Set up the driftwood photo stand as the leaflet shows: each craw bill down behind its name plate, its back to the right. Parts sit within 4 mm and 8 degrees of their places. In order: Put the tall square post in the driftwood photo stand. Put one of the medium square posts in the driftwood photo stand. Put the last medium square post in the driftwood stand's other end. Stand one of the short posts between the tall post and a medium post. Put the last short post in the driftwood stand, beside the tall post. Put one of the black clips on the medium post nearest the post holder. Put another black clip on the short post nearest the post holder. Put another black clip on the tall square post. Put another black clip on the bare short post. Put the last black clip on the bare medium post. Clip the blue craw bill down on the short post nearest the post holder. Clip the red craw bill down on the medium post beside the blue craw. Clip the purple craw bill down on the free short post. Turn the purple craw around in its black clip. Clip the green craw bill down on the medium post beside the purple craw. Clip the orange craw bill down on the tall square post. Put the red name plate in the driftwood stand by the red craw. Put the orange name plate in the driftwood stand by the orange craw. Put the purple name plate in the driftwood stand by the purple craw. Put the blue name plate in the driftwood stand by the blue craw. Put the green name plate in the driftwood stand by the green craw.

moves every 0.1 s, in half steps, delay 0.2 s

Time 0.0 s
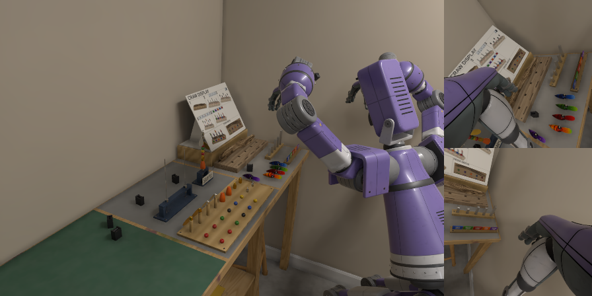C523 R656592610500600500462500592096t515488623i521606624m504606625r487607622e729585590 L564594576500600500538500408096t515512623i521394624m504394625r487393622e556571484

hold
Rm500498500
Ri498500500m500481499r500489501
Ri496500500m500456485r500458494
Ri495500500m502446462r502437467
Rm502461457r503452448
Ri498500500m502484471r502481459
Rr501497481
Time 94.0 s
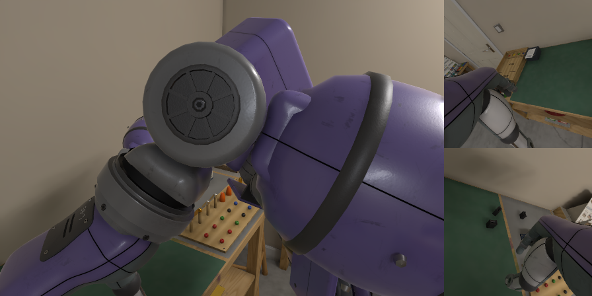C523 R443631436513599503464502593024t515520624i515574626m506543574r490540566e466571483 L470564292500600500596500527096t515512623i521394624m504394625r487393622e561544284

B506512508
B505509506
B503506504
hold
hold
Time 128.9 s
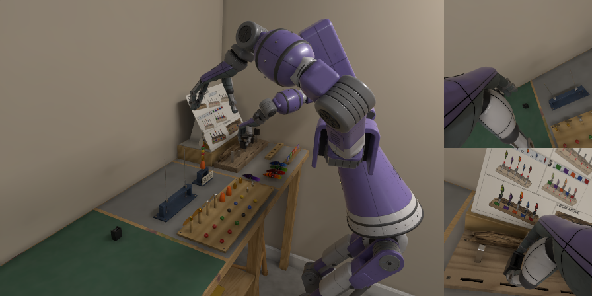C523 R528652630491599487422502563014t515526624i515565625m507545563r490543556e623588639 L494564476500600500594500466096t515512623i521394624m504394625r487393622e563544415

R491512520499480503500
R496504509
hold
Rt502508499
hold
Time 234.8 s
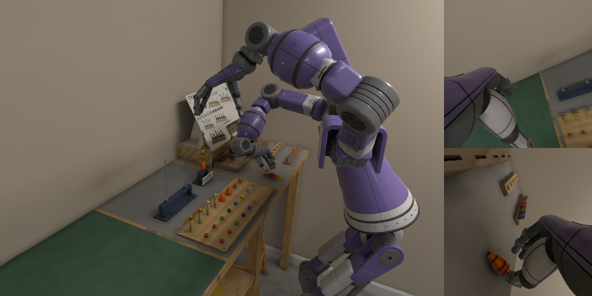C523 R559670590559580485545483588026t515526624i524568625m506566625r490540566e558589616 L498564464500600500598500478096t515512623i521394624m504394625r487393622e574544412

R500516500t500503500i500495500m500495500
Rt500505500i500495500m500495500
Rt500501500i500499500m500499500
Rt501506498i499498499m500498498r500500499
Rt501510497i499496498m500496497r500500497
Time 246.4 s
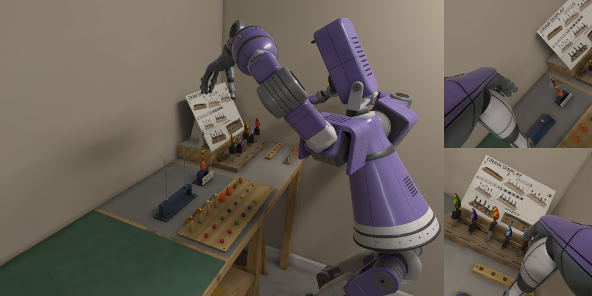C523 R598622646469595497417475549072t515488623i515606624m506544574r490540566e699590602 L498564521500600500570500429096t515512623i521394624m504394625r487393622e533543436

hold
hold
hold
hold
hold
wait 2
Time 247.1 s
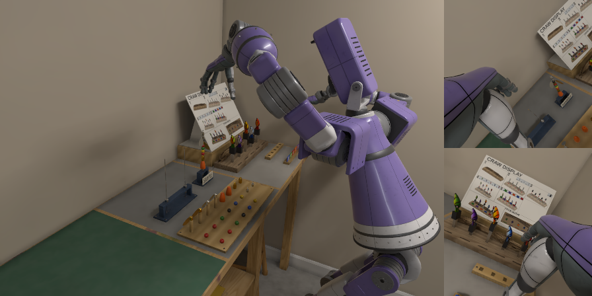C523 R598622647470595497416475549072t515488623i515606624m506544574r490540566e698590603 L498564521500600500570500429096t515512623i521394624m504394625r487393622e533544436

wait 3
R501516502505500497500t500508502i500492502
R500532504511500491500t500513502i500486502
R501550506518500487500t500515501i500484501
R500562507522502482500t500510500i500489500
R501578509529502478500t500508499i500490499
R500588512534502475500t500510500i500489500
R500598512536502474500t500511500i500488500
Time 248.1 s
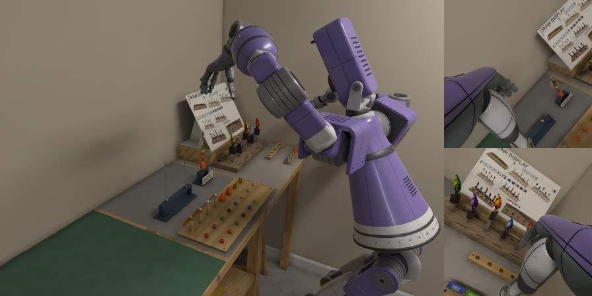C523 R598631648478597508414477546047t515504625i515588626m506544574r490540566e698591603 L498564521500600500570500429096t515512623i521394624m504394625r487393622e533544436

R500600512535502472500t500511500i500488500
R501596509536500474500t500509500i500488500
R500588507534500475500t500509500i500488500e457510526
R499576505528500481500t500510500i500495500
R499558505520500486500t500511500i500494500
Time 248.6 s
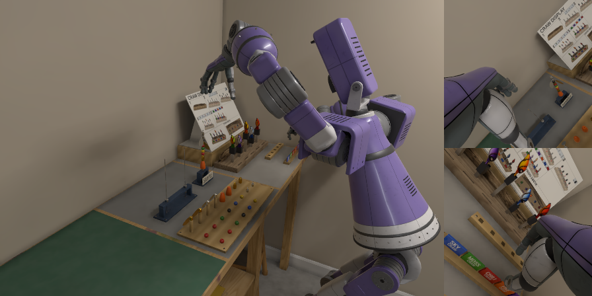C523 R599656652501593537410484542023t515519625i515570625m506544574r490540566e691594608 L498564521500600500570500429096t515512623i521394624m504394625r487393622e533543436

R501542502509500492500t500502499i500496499
R500526500t501505498i502490498m500500498r500500499
R500514500t500504500i500499500m500499500r500500501
R500504500t500503500i500499500m500499500r500500501
Rt500506499i500496499m500500498r500500498
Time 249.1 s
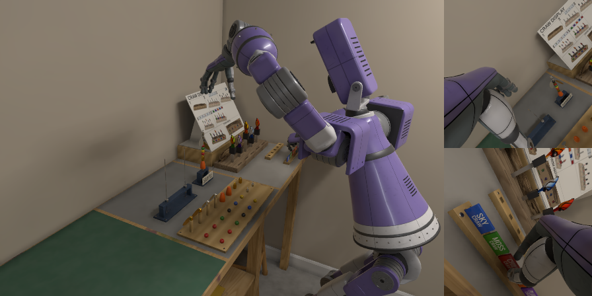C523 R600670653511586550409488540007t515530624i516558625m506544574r490540565e683597611 L498564521500600500570500429096t515512623i521394624m504394625r487393622e533544436

Rt500499500i500502500m500501500r500501500
R500500500t500499501r500500501
Ri499505501m500500502
hold
hold
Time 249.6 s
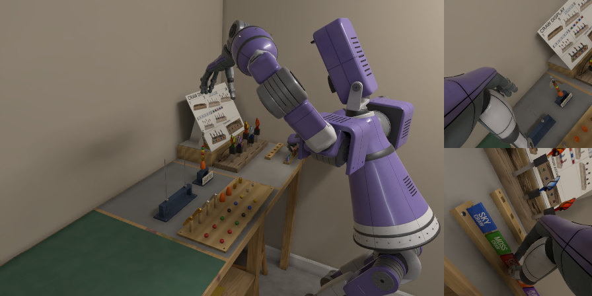C523 R600670653511586550409488540003t515533624i516558625m506544573r490541566e683597612 L498564521500600500570500429096t515512623i521394624m504394625r487393622e533544436

hold
hold
hold
hold
hold
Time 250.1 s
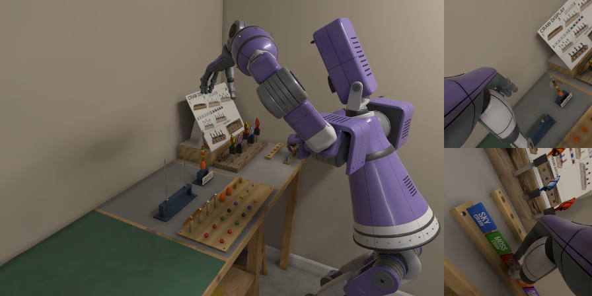C523 R600671653511586550409488540004t515533625i516560625m506544574r490540566e683597612 L498564521500600500570500429096t515512623i521394624m504394625r487393622e533544436

hold
hold
hold
hold
hold
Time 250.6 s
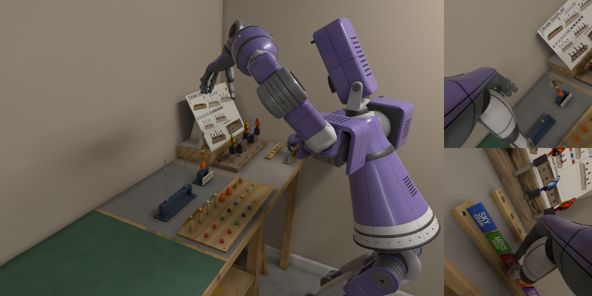C523 R600671653511586550409488540004t515533625i516560625m506544574r490540566e683597612 L498564521500600500570500429096t515512623i521394624m504394625r487393622e533544436

hold
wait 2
Rt500506500i500497501
hold
Rt500506500i501494500
Rt500506499i501493499
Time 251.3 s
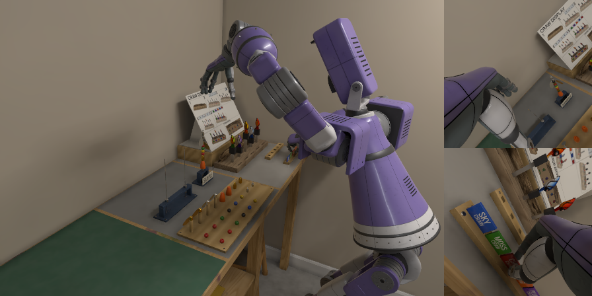C523 R600671653511586550409488540003t515534625i516560626m506544574r490540566e683597612 L498564521500600500570500429096t515512623i521394624m504394625r487393622e533544436

R500494500t500502499i501496499
R500480500t500506498i501493498m500500498r500500498
R498460501501502502500t500508497i501492497m500500497r500500497
R494442506504502502500t501508497m500500497r500500497
R478438518507502503500m500500497r500500497
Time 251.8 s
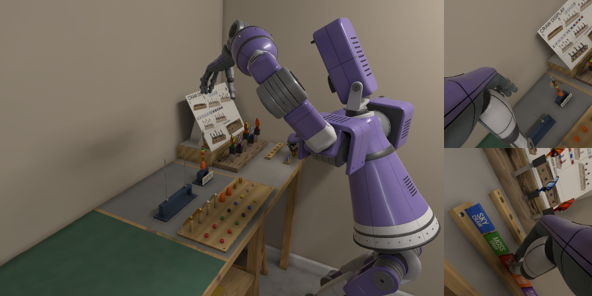C523 R600669653511586550409488540000t515539624i516555626m506544574r490540566e684596611 L498564521500600500570500429096t515512623i521394624m504394625r487393622e533544436

R448450538509504507500t501507498m500500497r500500497
R424474557512506509500m500500497r500500497e427492530
R413496565513506511500e407500532
R410510568513504511500t501508498m500500497r500501498
R413522565513504511500
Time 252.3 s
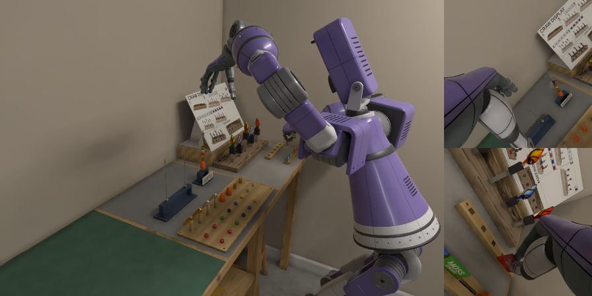C523 R588656663508582556411480542000t515540624i516554626m506544568r490540560e673593616 L498564521500600500570500429096t515512623i521394624m504394625r487393622e533543436

R418524562512506509500
R432524550511504507500m500501498r500501498
R446520539510502506500e436524501
R463518527508502505500e452518498
R480510517505502504500
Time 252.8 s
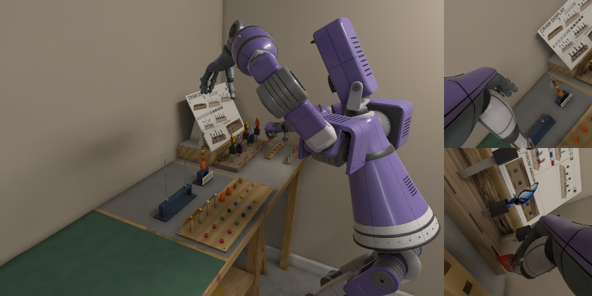C523 R569660677505577563415470543000t515540624i516554626m506544566r490542558e654599618 L498564521500600500570500429096t515512623i521394624m504394625r487393622e533543436

R491506508
hold
hold
hold
R500502500501500502500
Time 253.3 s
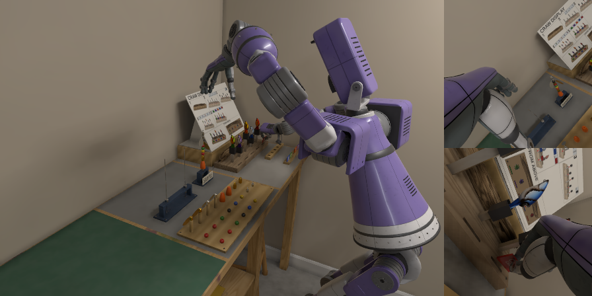C523 R563663681504575566416466543000t515540624i516554626m506545565r490542557e647602618 L498564521500600500570500429096t515512623i521394624m504394625r487393622e533543436

R500506500504498507500
R502510499506498510500
R502510499
R500506500502500503500
R500506500
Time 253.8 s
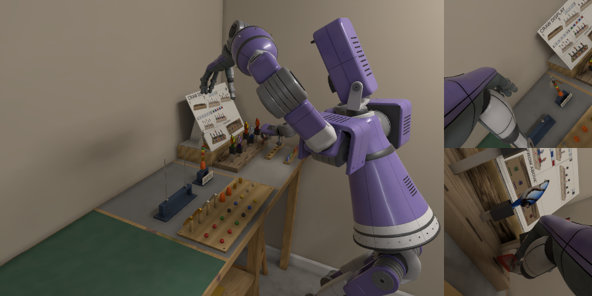C523 R563664681499573568417461541000t515540624i516554626m506545565r490542557e649605618 L498564521500600500570500429096t515512623i521394624m504394625r487393622e533544436

R503506498
R503502498
R502502496
R501502497498500501500
R501502497497500499500
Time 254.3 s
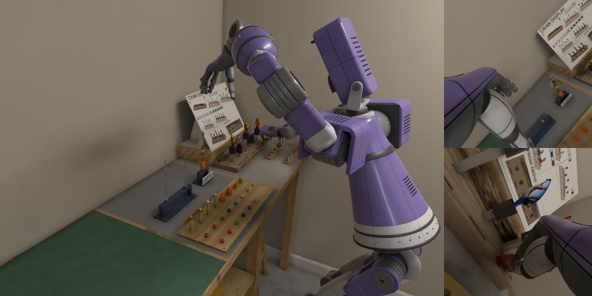C523 R564665681499573568418461541000t515540624i516554626m506545565r490542557e649606618 L498564521500600500570500429096t515512623i521394624m504394625r487393622e533544436

R498502501495498499500
R496502505493498500500
R497502507490498503500
R497502507489496509500
R499504505493496511500
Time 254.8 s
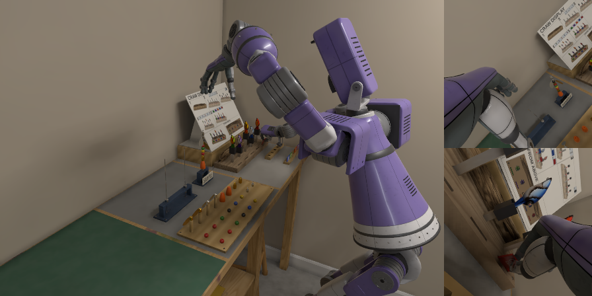C523 R563666681498577564417462542000t515540624i516554626m506545565r490542557e649605618 L498564521500600500570500429096t515512623i521394624m504394625r487393622e533544436

R500508504497498514500
R499506503500498512500
R499502503503500510500t503507498
R498500501504500507500
hold
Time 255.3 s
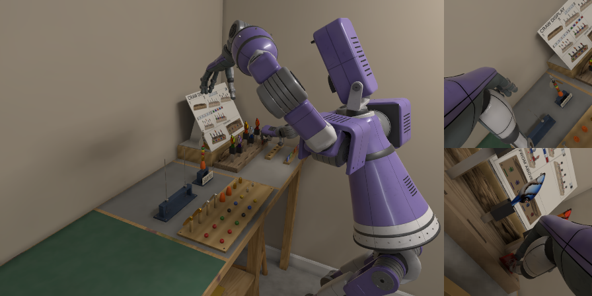C523 R563667682489578562421455541000t515540624i516555626m506545565r490542557e651609617 L498564521500600500570500429096t515512623i521394624m504394625r487393622e533544436

hold
hold
Rt502505499i501496499
Rt500501500i500499500
Rt500499500i500501500
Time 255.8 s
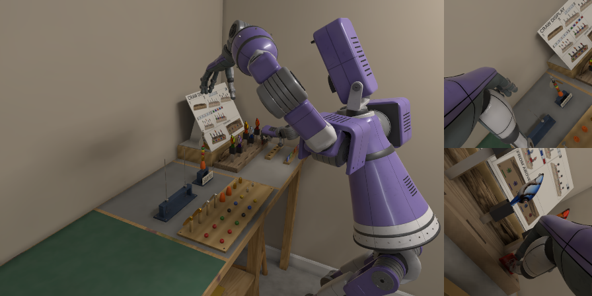C523 R563667682488577563421454541000t515540625i516555626m506545565r490542557e651609617 L498564521500600500570500429096t515512623i521394624m504394625r487393622e533544436

Rt500498500
Rt501498500i500502500
Rt501497500i500503500
Rt500495499i499505499m500500502r500499503
Rt500496500i499503500r500499505
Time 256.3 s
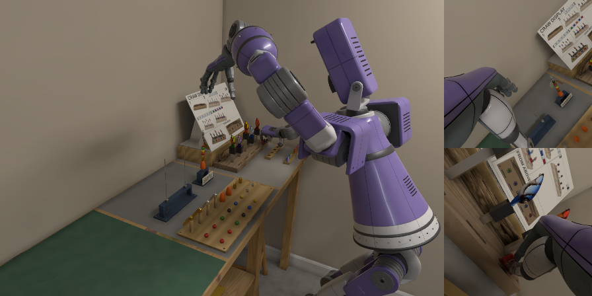C523 R562667682488577563421454541000t515537625i516557626m506545565r490542557e651609617 L498564521500600500570500429096t515512623i521394624m504394625r487393622e533544436

Rt500498500m500498505r500499506
Rm500499504r500499505
R502494499r500499504
R505480497497500499500m500500502r500500502
R516468493493498500500m500500502
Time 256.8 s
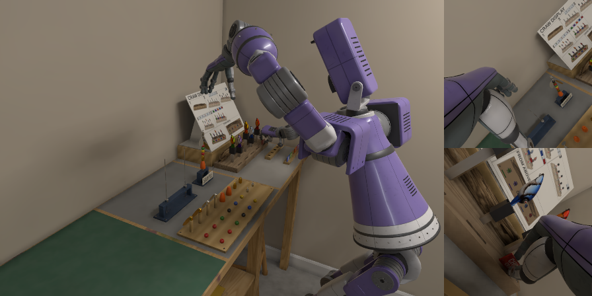C523 R562667682488577563421454541004t515533625i515561626m507544570r490540565e651609617 L498564521500600500570500429096t515512623i521394624m504394625r487393622e533544436

R537468485486496499500m500500502e545456506
R558472477478494499500m500500502e564448502
R578476470469492500500m500500502
R587478467465492500500m500500502
R592484466462490499500
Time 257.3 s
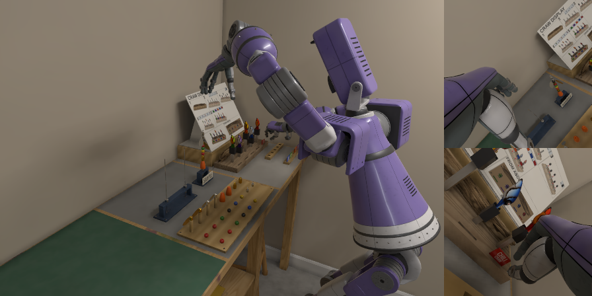C523 R572660678486584553420459544004t515533625i515561626m507543573r490540566e660601618 L498564521500600500570500429096t515512623i521394624m504394625r487393622e533544436

R587486467464490498500
R576492471468492498500e552446481
R563496477476494498500
R557500482478496499500e533476485
R553514487476496498500e531498489
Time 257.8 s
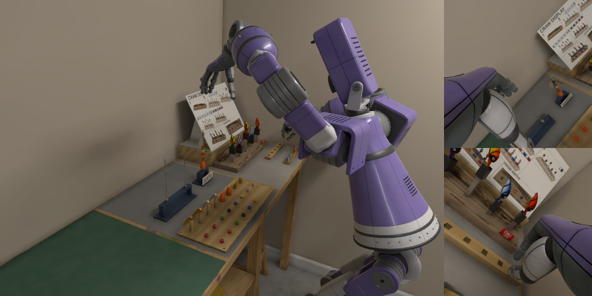C523 R594657668484596524416474547004t515533625i515561626m507543574r490540566e681586612 L498564521500600500570500429096t515512623i521394624m504394625r487393622e533544436

R548528490474494499500e520522490
R540540493474492499500e515534494
R522544498479494501500e500534500
R505548501484494500500e484532507
R498540501e484524507
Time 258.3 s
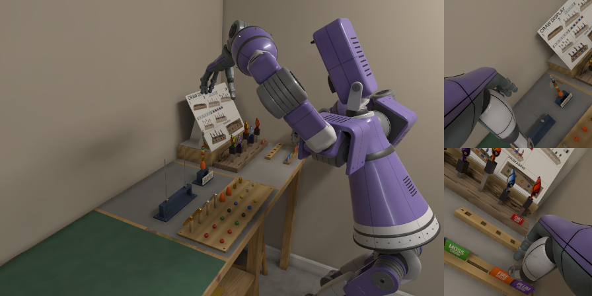C523 R605664665484599503414484548004t515533625i515561626m507543574r490540566e686591610 L498564521500600500570500429096t515512623i521394624m504394625r487393622e533544436

R498526501497500499500e490516506
R500514500e497506502
hold
hold
hold
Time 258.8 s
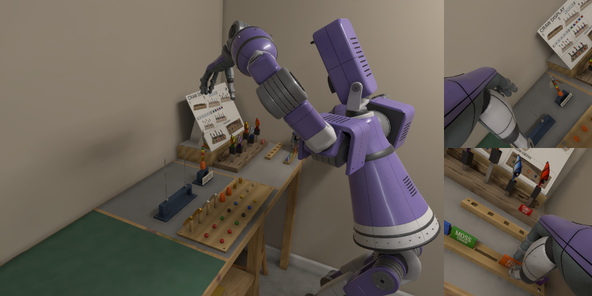C523 R605670665484599499413486547004t515533625i515561626m507543574r490540566e684594611 L498563521500600500570500429096t515512623i521394624m504394625r487393622e533544436

R500500500
Rt500502500i500497500
R501498497t500506500i501493500
R500498496500498500500i501493500
Rt500505500i501493499
R501500497t500505500
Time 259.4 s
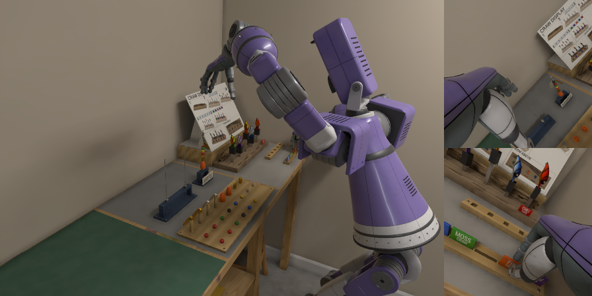C523 R605670665484599499413487547000t515535625i516558626m507543574r490540566e684594611 L498564521500600500570500429096t515512623i521394624m504394625r487393622e533544436

Rt501505498i501494498
Rt501508497i501491497m500500497r500500497
hold
Rt501509497i502490497m500500497r500500497
R500490500m500500497r500500497
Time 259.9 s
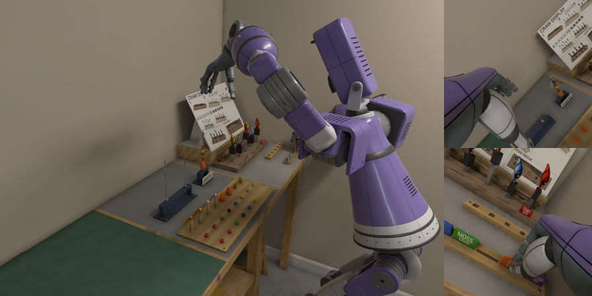C523 R605670664484599499413487547000t515538625i516553626m507544573r490540565e684594611 L498564521500600500570500429096t515512623i521394624m504394625r487393622e533544436

R500476500m500500497
R497456495501500502500i501491497m500500497r500500497
R494442485
R473444467505502504500i501492497m500500497r500501498
R449458446508504505500
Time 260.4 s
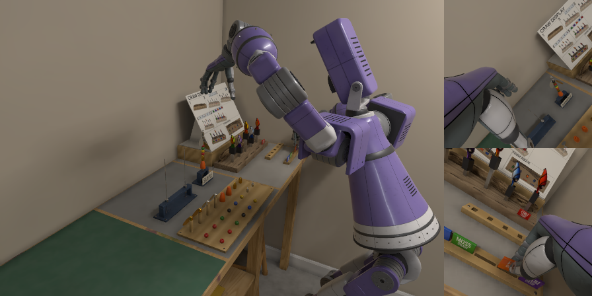C523 R605664664483599499413486547000t515538625i517552626m507544568r490540559e687592610 L498564521500600500570500429096t515512623i521394624m504394625r487393622e533544436

R422472439509504507500e492498502
R407484446509504507500m500501499r500501499
R401496459509504507500
R394500467510504508500
R391506474508504509500
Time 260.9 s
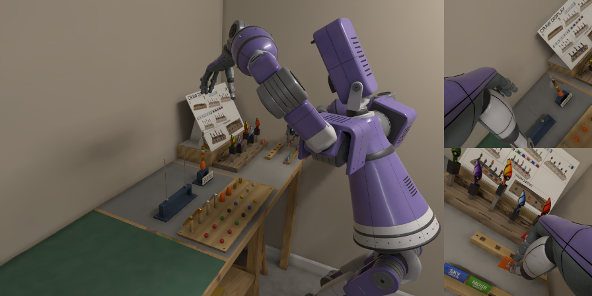C523 R588656651479598506415479548000t515538625i517553626m507544565r490542558e683591612 L498564521500600500570500429096t515512623i521394624m504394625r487393622e533544436

R394508482508504509500
R395510488510504508500
R398514493509504507500
R409516496509504507500
R427518499508504505500
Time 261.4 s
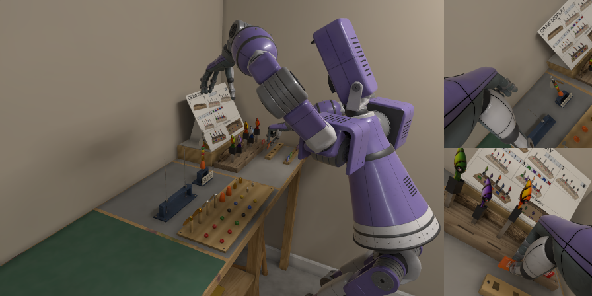C523 R560657646473595514418469548000t515538625i517553626m507545565r490542557e661597618 L498564521500600500570500429096t515512623i521394624m504394625r487393622e533544436

R453520503505502504500
R470520501505502504500
R487514501
R496506500
hold
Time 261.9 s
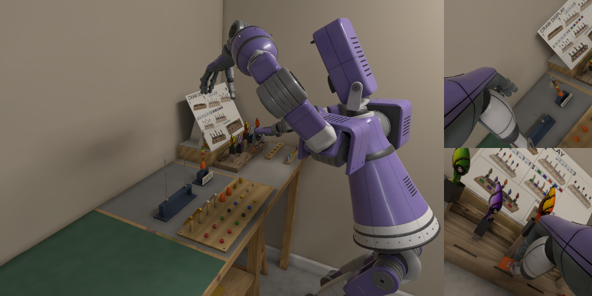C523 R545662646470593520420464549000t515538625i517553626m507545565r490542557e650604618 L498564521500600500570500429096t515512623i521394624m504394625r487393622e533544436

hold
Rt502509497
R499504503
R499508505e496498500
R499510505e493500500
R499506503e497502499
